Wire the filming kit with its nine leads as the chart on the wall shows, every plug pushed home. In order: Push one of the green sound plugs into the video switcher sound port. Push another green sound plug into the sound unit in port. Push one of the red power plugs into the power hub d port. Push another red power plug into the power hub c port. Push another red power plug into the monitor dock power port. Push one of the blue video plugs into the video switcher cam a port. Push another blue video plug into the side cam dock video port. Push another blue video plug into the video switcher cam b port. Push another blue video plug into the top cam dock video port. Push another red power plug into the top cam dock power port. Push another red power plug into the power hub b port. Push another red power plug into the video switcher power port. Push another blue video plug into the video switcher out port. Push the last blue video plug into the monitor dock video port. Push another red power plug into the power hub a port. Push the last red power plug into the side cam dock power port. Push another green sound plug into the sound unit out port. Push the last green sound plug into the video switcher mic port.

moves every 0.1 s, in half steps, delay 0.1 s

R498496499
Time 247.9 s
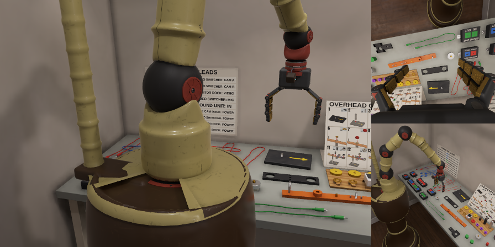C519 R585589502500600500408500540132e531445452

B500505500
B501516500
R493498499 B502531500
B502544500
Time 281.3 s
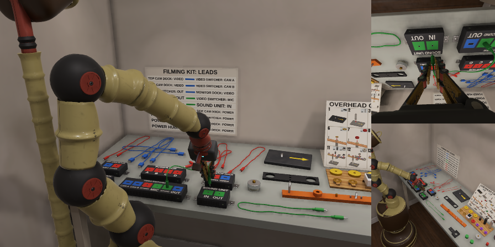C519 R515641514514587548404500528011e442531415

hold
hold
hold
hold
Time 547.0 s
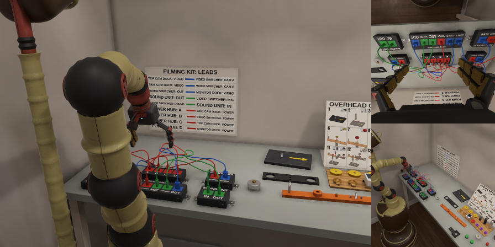C519 R465613520510593536404500528132e458530393

hold
hold
hold
hold
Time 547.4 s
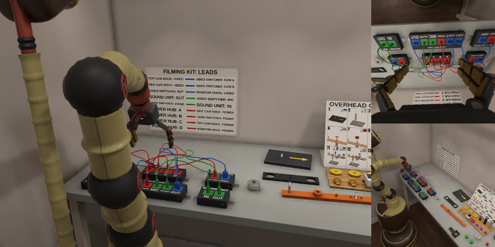C519 R465613520510593536404500528132e458530393

hold
hold
hold
hold
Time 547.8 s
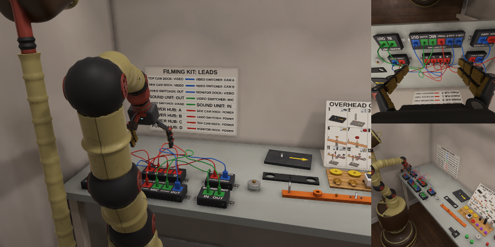C519 R465613520510593536404500528132e458530393

done
